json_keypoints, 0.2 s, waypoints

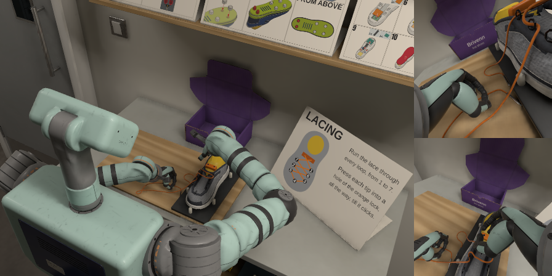R 528 30 170, -18 50 -85, 98 1 -21, 3, tips 15 28 90, 15 51 92, 5 36 62. L 486 130 9, 8 -31 -95, -97 -23 0, 0, tips 15 -33 90, 16 -42 92, 5 -37 55. Base. Camera -366 -492 1150, 66 37 -65, 49 -87 0
{"right": {"points": [550.1, -29.7, 271.4, 516.7, 30.0, 172.1, 539.5, 30.2, 167.3], "thumb": [14.9, 27.6, 90.3], "index": [15.0, 50.7, 91.8], "middle": [5.5, 36.1, 62.4]}, "left": {"points": [476.7, 167.1, 123.2, 476.3, 128.0, 9.3, 495.8, 132.6, 9.4], "thumb": [14.9, -33.4, 90.3], "index": [16.2, -42.3, 91.8], "middle": [5.4, -36.7, 54.8]}, "base": [0.0, 0.0, 0.000]}

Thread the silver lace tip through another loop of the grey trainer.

{"right": {"points": [550.7, -29.2, 271.2, 517.3, 30.4, 171.9, 540.0, 30.6, 167.1], "thumb": [15.0, 27.5, 90.3], "index": [14.7, 50.6, 91.6], "middle": [5.4, 36.3, 62.0]}, "left": {"points": [479.2, 172.0, 125.6, 478.7, 132.9, 11.7, 498.2, 137.6, 11.7], "thumb": [17.0, -49.1, 80.5], "index": [19.3, -27.7, 80.2], "middle": [5.4, -37.2, 52.9]}, "base": [0.0, -0.1, 0.000]}
